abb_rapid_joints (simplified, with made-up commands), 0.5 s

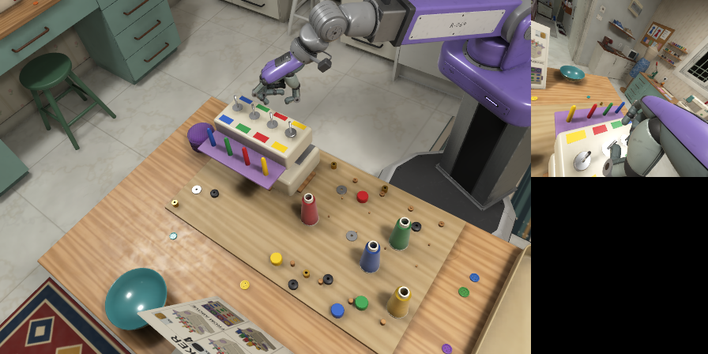R joints 10 106 43 -5 -63 20, 696 -101 289, 15 8 -99, 89 -44 10, 18, tips 17 22 105, 17 74 105, 6 36 86, -9 31 78, -18 32 70. Torso joints 693. Base. Camera 1013 576 1037, -20 -55 -81, -86 49 -11
MoveAbsJ [9.6,106.2,43.0,-5.5,-62.7,19.7], v10, fine, tool0;
g_MoveTo 18.3;
Set_thumb [16.6,21.9,104.6];
Set_index [16.7,74.0,105.4];
Set_middle [6.2,36.4,86.2];
Set_ring [-9.0,31.2,78.2];
Set_little [-18.3,32.3,69.6];
Set_torso [692.8];
Set_base [0.0,0.0,0.0];

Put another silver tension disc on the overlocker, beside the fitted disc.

g_MoveTo 18.5;
Set_thumb [16.7,22.2,104.5];
Set_index [16.3,73.8,105.3];
Set_middle [6.1,36.6,86.5];
Set_ring [-9.0,31.1,77.7];
Set_little [-18.1,32.5,70.3];
Set_base [21.9,-128.1,6.2];
